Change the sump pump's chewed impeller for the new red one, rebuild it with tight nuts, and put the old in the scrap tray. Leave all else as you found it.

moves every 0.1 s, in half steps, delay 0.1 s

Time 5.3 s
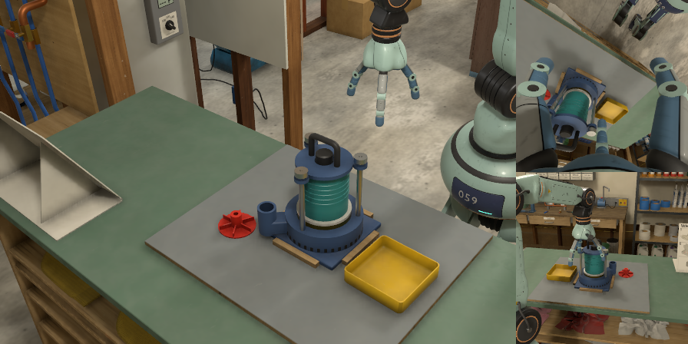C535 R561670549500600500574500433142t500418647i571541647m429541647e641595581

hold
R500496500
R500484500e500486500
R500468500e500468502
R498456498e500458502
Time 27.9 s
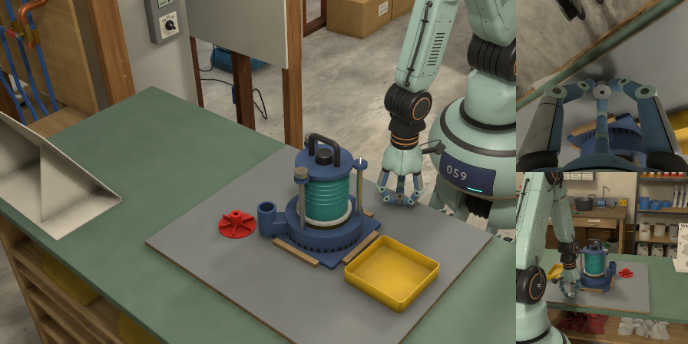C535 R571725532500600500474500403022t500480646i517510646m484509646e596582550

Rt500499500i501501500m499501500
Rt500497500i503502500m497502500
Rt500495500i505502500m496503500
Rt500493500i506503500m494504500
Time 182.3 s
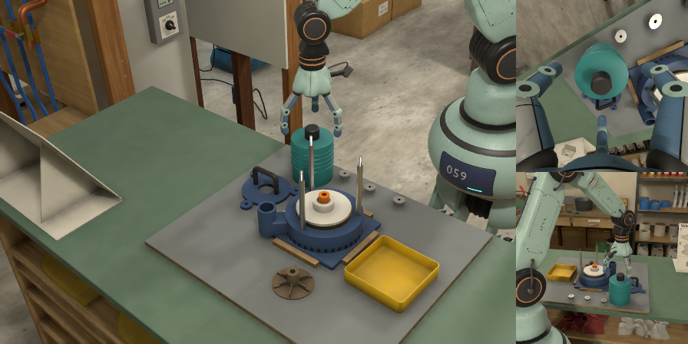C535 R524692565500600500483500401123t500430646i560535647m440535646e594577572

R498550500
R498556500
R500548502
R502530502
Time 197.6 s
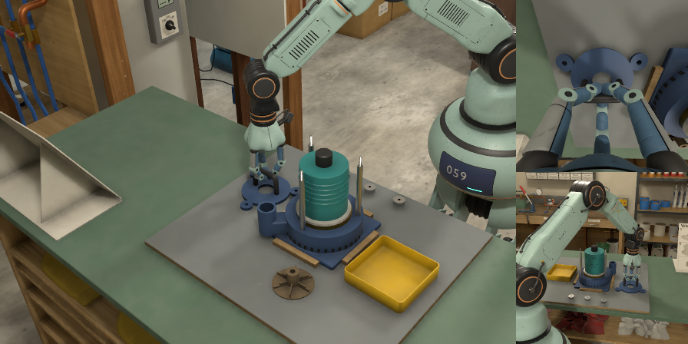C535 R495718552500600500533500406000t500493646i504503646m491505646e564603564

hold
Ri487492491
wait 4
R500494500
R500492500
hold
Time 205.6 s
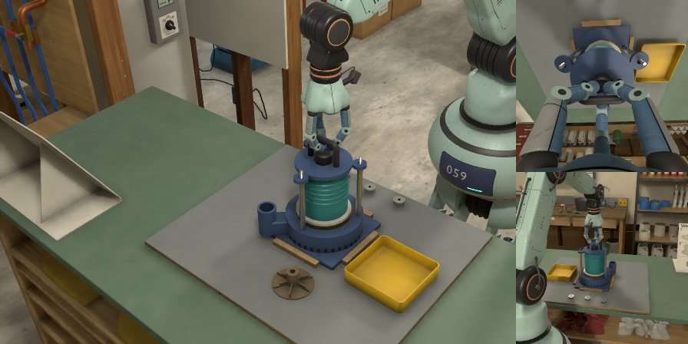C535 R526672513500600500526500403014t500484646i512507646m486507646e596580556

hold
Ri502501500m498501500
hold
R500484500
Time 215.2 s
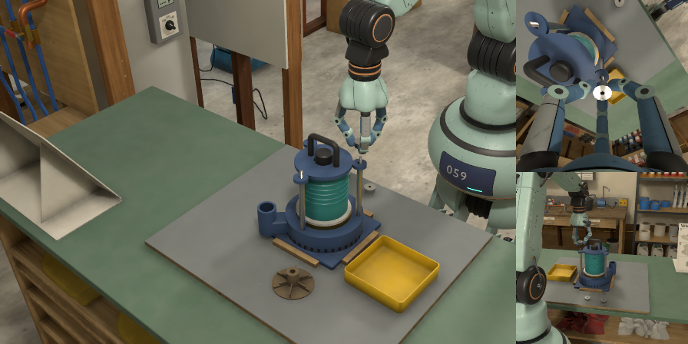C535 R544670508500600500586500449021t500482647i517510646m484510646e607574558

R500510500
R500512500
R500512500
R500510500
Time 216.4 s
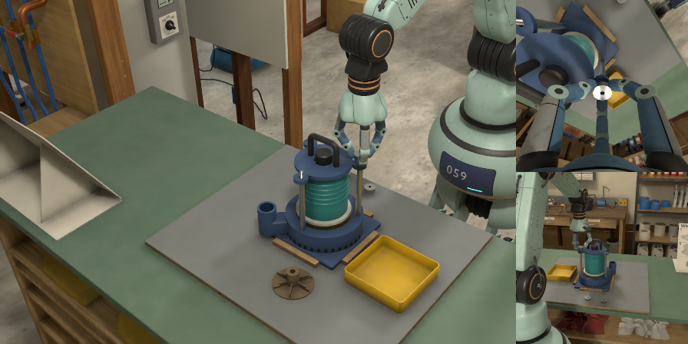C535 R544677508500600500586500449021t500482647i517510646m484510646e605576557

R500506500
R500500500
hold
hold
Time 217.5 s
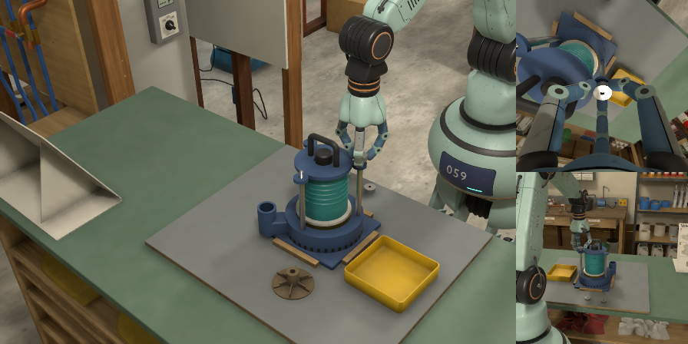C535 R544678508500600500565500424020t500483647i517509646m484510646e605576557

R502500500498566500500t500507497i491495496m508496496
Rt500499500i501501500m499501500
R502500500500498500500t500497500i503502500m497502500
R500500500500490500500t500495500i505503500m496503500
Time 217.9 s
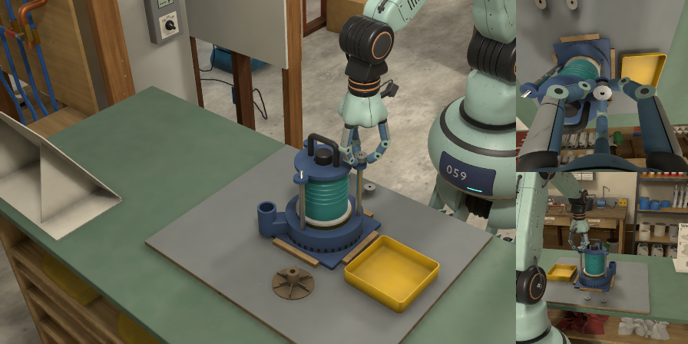C535 R544678508500600500522500402022t500482647i517509646m483510646e605576557

R500498498t500489500i509505500m491505500
R504496498i507504500
R516498496t500494500i504503501m495502501
R530500492i501501500
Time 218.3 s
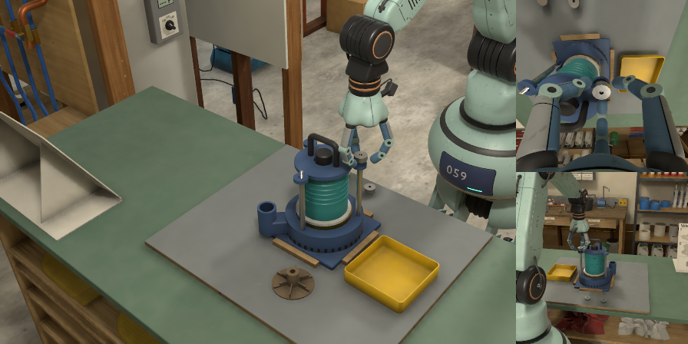C535 R544677508500600500526500403040t500472647i524514646m476514646e605575557

R532500486
R526498478t500501500m501500500
R516500468
R508500460
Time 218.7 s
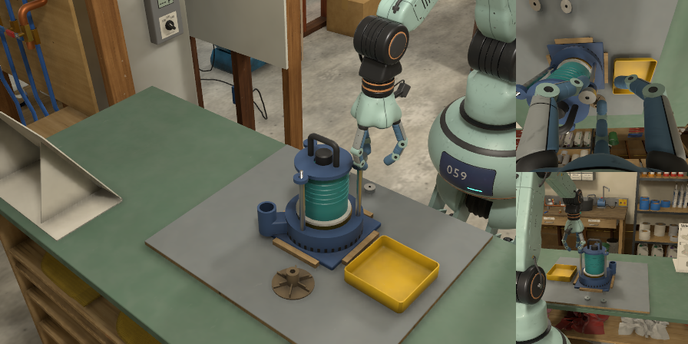C535 R551677504499600500526500403042t500471647i525515646m474515647e608575556

R486500464
R464500472
R448502486
R442504501t500495501
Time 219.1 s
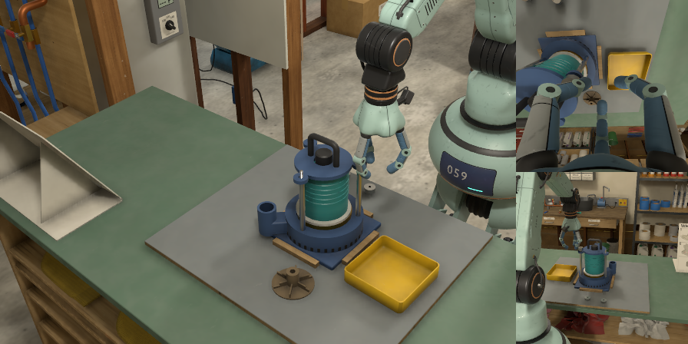C535 R549677498500600500525500403039t500475646i525515646m475515647e605577553

R458502522t500493502
R484500536t500494501
R516500534500500500500t500499500
R538500524t500501500
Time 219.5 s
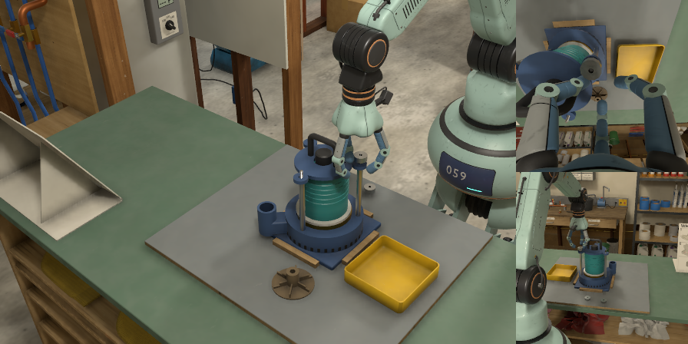C535 R540677501500600500526500403043t500470647i525515646m475515647e601579552

R550500514
R554500502t500506499
R540500482t500507498
R516500466t500505499
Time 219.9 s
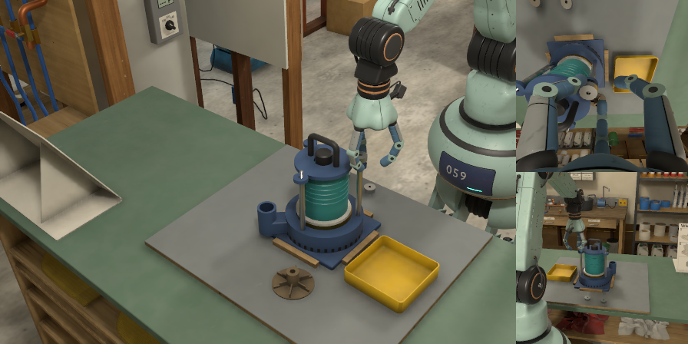C535 R551677504500600500526500403043t500470647i525515646m475515647e608575556

R484502464t500501500
R462502472t500499500
R450500486
R444500500t500494501
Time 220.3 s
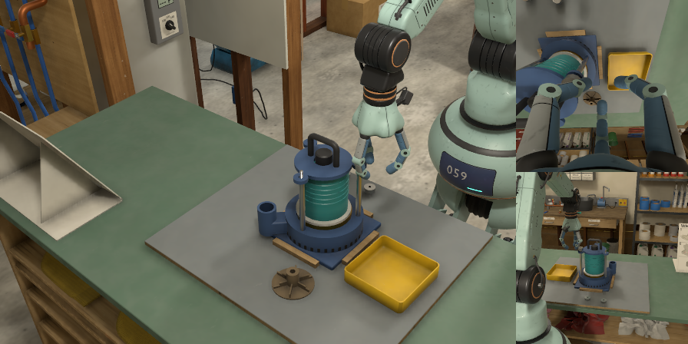C535 R549677498500600500525500403039t500476645i525515646m475515647e605577552

R460502522t500493502
R482502536t500494502
R514500532t500499501
R538500524t500501500
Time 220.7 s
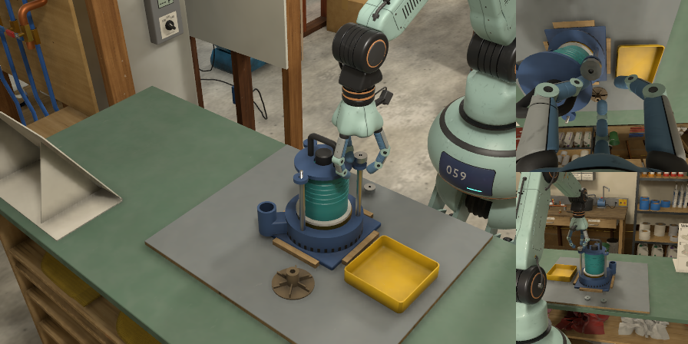C535 R541678502500600500525500403043t500470647i525515646m475515647e602578553

R550500514
R554500502t500505499
R540500482t500507498
R518500466
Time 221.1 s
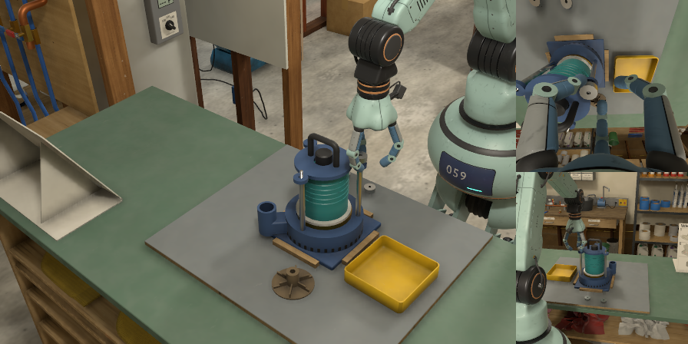C535 R549677505500600500526500403044t500468648i525515646m475515647e607575556

R486502464t500501500
R462502472
R448500486
R444500500t500495501
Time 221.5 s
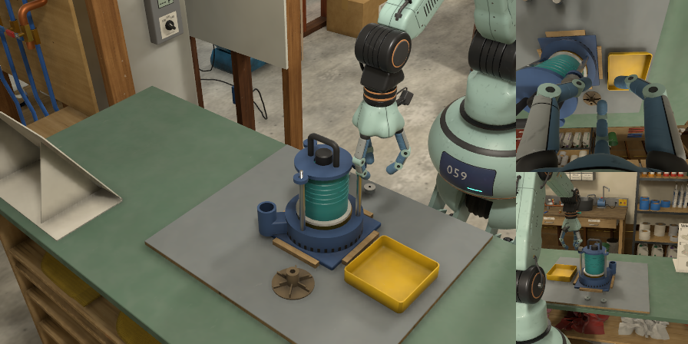C535 R549677498500600500525500403039t500475645i525515646m475515647e605577552

R460502522t500493502
R484502536t500494501
R514500534t500499500
R538500522
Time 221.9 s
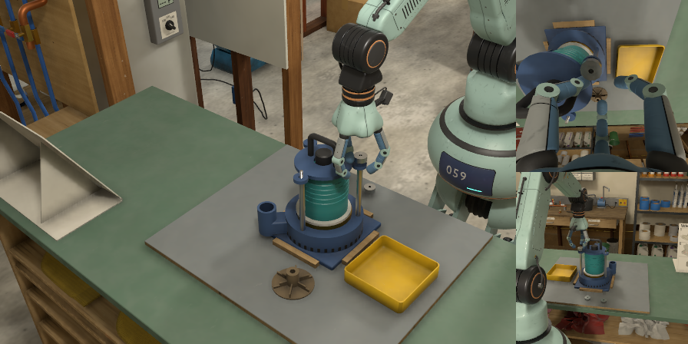C535 R541678502500600500525500403043t500470647i525515646m475515647e602578553

R550500514t500502500
R554500502
R540500482t500508499
R518500466t500505499
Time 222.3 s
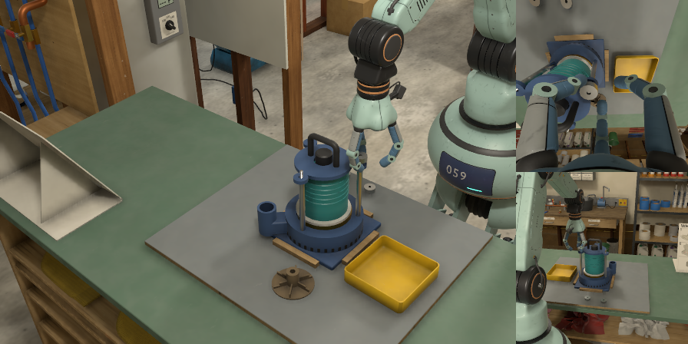C535 R549678505500600500526500403044t500468647i525515646m475515647e607575556

R486502464t500501499
R462502472t500499500
R450500486
R444500500t500494502
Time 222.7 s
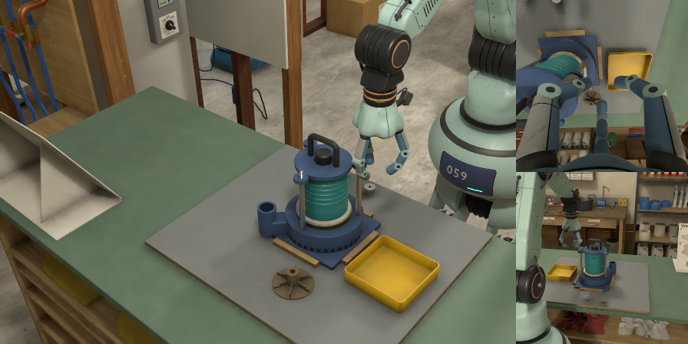C535 R549678498500600500525500403039t500476645i525515646m475515647e604577552

R460502522t500493502
R482502536t500493502
R514500534t500499500
R538498524t500501500
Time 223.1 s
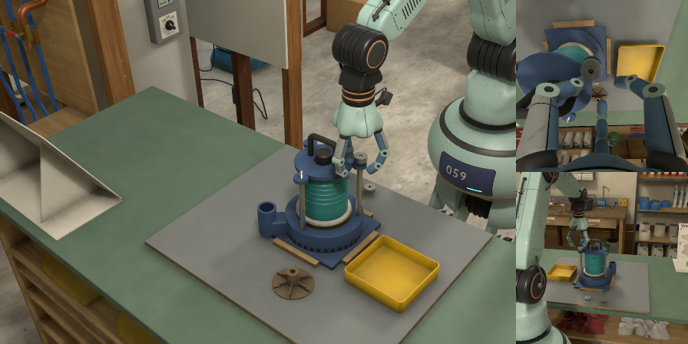C535 R541678502500600500525500403043t500469647i525515646m475515647e602578553

R550500514
R554500502t500505499
R540500482t500507498
R518500464
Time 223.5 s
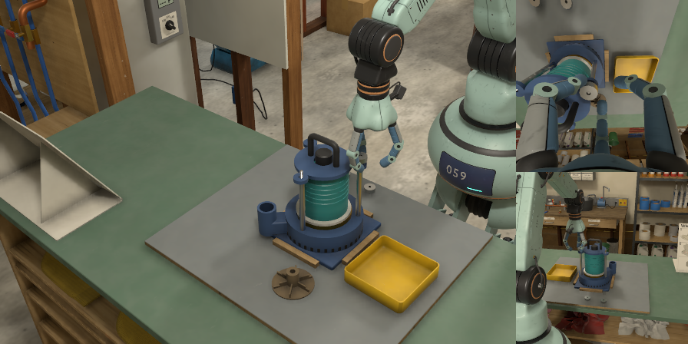C535 R549678505500600500526500403044t500468648i525515646m475515647e607575556

R486500464t500501500
R462502472
R448502486
R444502498t500495501
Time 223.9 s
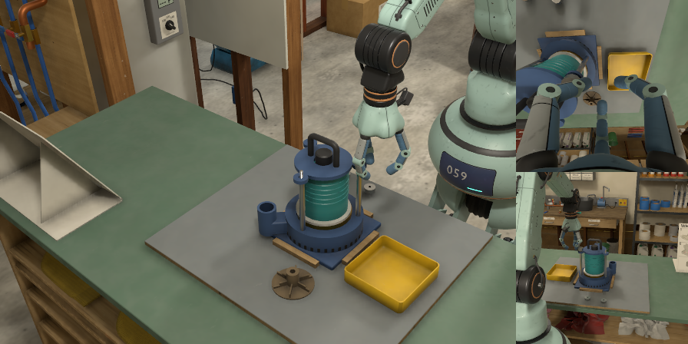C535 R549678498500600500525500403039t500475646i525515646m475515647e605577552

R464502504t500493502
R488500504
Rt500499500
R500500500
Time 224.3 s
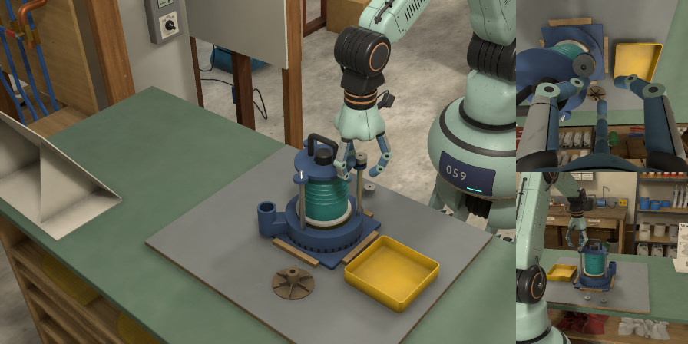C535 R541678497500600500526500403043t500470647i525515646m475515647e600580550

hold
hold
hold
R500500500
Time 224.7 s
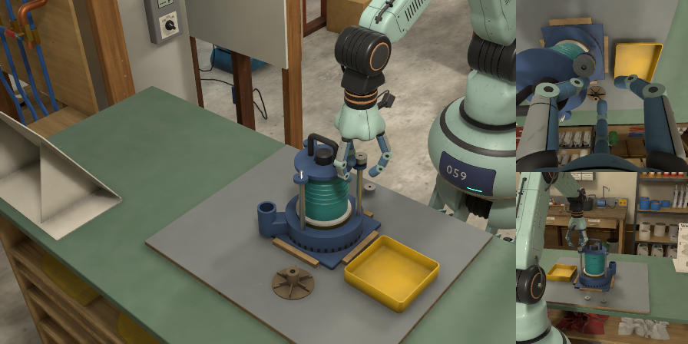C535 R541678497500600500526500403042t500471647i525515646m475515647e600580550

hold
hold
R494502516
R494502534
R514500534
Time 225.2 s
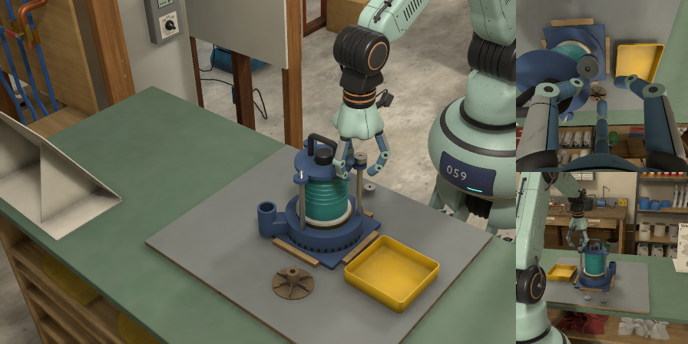C535 R540678501500600500526500403042t500471647i525515646m475515647e600579552

R538498524
R552500512
R556500502t500504499
R540500482t500507499
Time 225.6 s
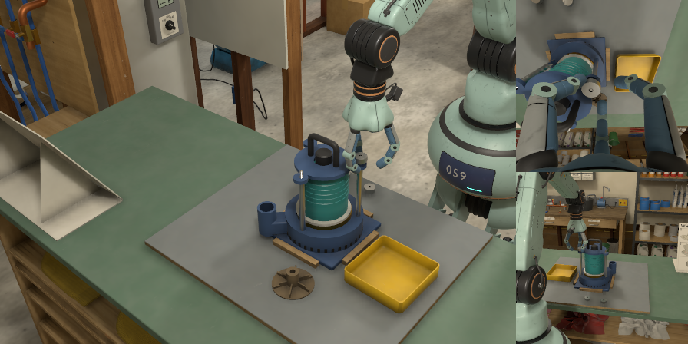C535 R548678505500600500526500403046t500465648i525515646m475515647e605576555

R516500466t500506499
R486502464t500502500
R462500472t500499500
R448500486
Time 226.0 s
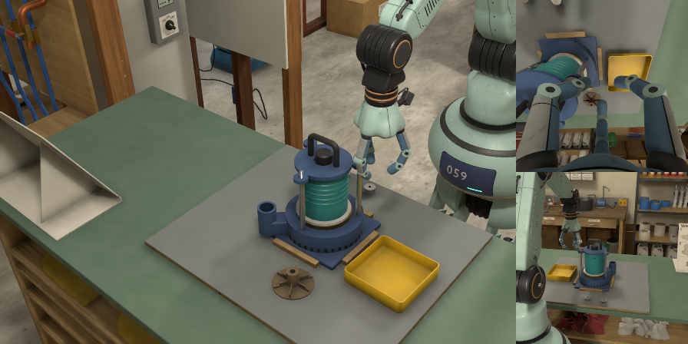C535 R550678498500600500525500403040t500475646i525515646m475515647e606576553

R442502499
R458504522t500493502
R484502536t500495501
R516498534t500499500
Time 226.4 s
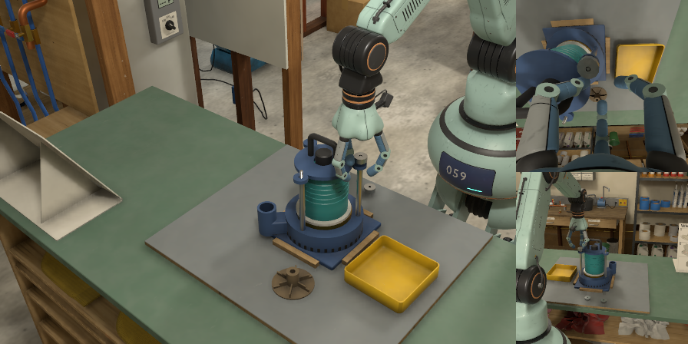C535 R540678500500600500526500403042t500471647i525515646m475515647e600580551

R538498524
R550500512t500501500
R554500502t500505499
R540500482t500508499
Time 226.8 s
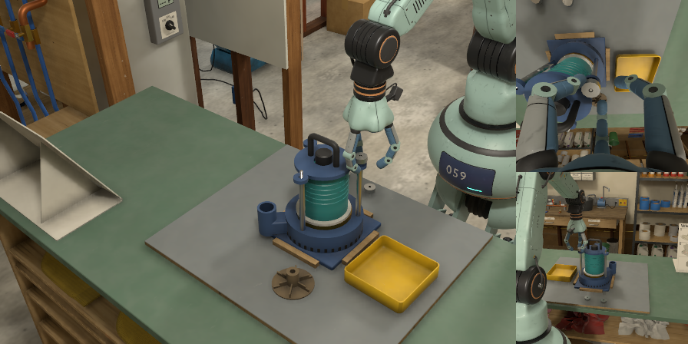C535 R548678505500600500526500403046t500465648i525515646m475515647e605576555

R516500466t500506499
R484502464t500501500
R462502472
R448500486
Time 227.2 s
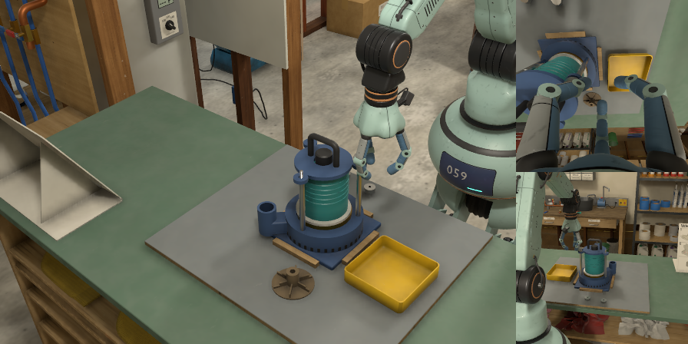C535 R548678497500600500525500403039t500476645i525515646m475515647e604577552

R444502502t500494502
R460502522t500492502
R482500536
R514500532t500499500
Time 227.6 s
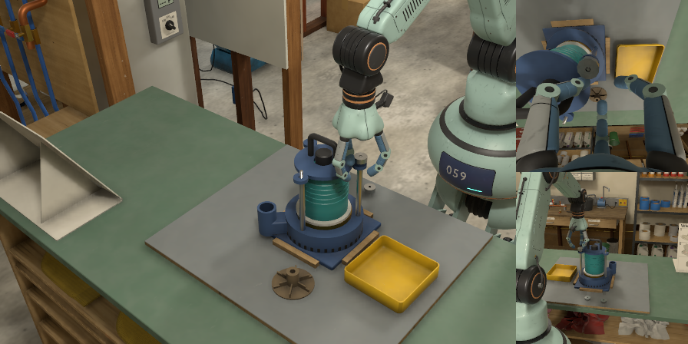C535 R540678501500600500525500403043t500470647i525515646m475515647e600579552

R538500522
R550500512
R554500504t500505499
R540500482t500508498
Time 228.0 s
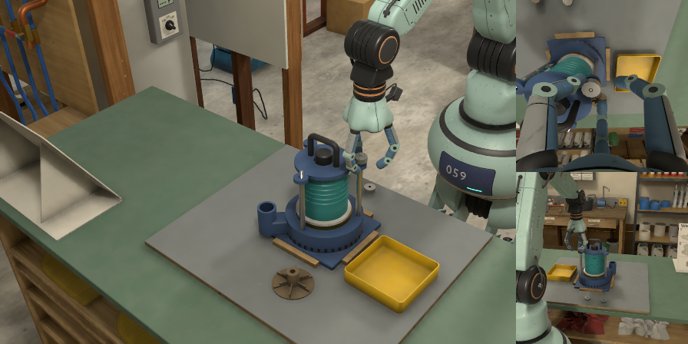C535 R547678505500600500526500403046t500465648i525515646m475515647e605576555

R518500464
R486502464t500501500
R462500474
R448500486
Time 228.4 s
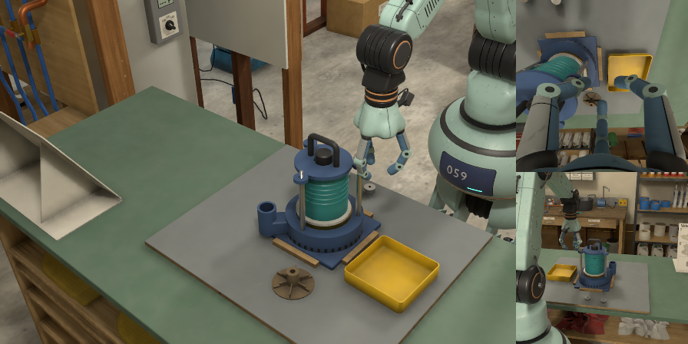C535 R549678497500600500525500403039t500476645i525515646m475515647e604577552

R444502500t500494501
R460504522t500493502
R482500536t500494501
R514498534t500499500
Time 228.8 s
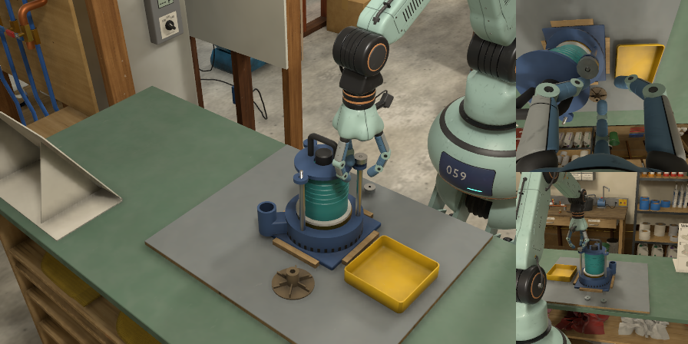C535 R540678501500600500525500403043t500470647i525515646m475515647e600579552

R538500524t500501500
R550500512
R552500508t500505499
R526500510t500507498
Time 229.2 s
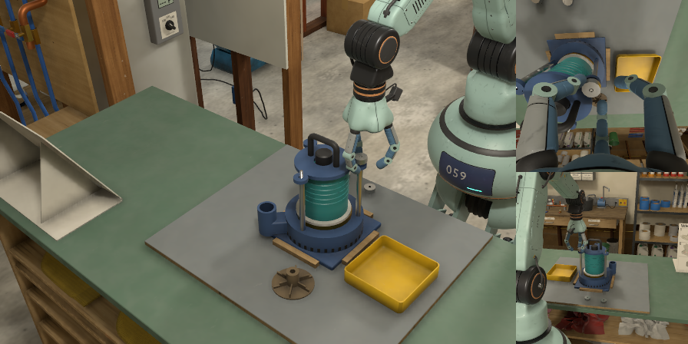C535 R549678505500600500526500403044t500468647i525515646m475515647e607575556

R492500516
R470500518t500501500
R466500512500494500500t500503500i497498500m503498499
R478502504500466500500t500505499i492496498m509495497
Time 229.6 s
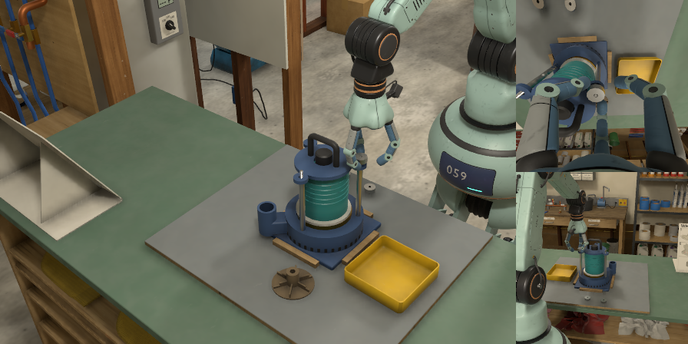C535 R545678508500600500527500404041t500472646i525514646m475515647e605576557

R492502500500436500500t500502500i497498500m503498500
R500500500500424500500t500508497i490494496m510494496
R500500500500420500500t500503501i498499501m501499501
R500500500500420502500t500508501i498499501m502499501
